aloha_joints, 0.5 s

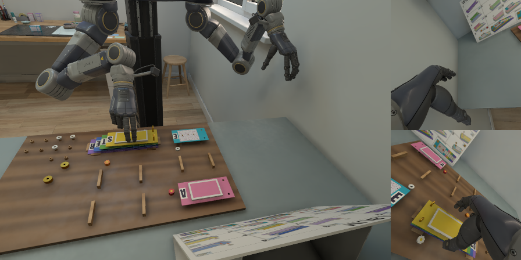R joints 61 49 -84 123 20 -98 57, 442 -216 877, 1 -2 -100, 96 -27 1, 82, tips 15 -2 124, 24 95 125, 6 95 125, -10 40 66, -21 39 59. L joints 48 58 -30 106 38 -111 13, 495 337 1033, 4 1 -100, -99 -10 -4, 96, tips 15 12 123, 21 -106 124, 4 -106 125, -13 -107 122, -28 -104 102. Torso joints 526. Base. Camera 1000 -305 1311, -67 41 -62, 47 88 8
[0.841, 1.017, -0.521, 1.849, 0.658, -1.940, 0.230, 1.00, 0.015, 0.012, 0.123, 0.021, -0.106, 0.124, 0.004, -0.106, 0.125, -0.013, -0.107, 0.122, -0.028, -0.104, 0.102, 1.057, 0.854, -1.465, 2.138, 0.357, -1.704, 0.991, 0.86, 0.015, -0.002, 0.124, 0.024, 0.095, 0.125, 0.006, 0.095, 0.125, -0.010, 0.040, 0.066, -0.021, 0.039, 0.059, 0.526, 0.000, 0.000, 0.000]

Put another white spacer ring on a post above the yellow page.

[0.842, 1.013, -0.523, 1.851, 0.657, -1.938, 0.229, 1.00, 0.015, 0.012, 0.123, 0.021, -0.106, 0.124, 0.004, -0.106, 0.125, -0.013, -0.107, 0.122, -0.028, -0.104, 0.102, 1.042, 0.878, -1.443, 2.142, 0.384, -1.721, 1.000, 0.85, 0.015, -0.002, 0.124, 0.022, 0.097, 0.125, 0.006, 0.088, 0.124, -0.010, 0.040, 0.066, -0.022, 0.039, 0.059, 0.527, 0.000, 0.000, 0.000]
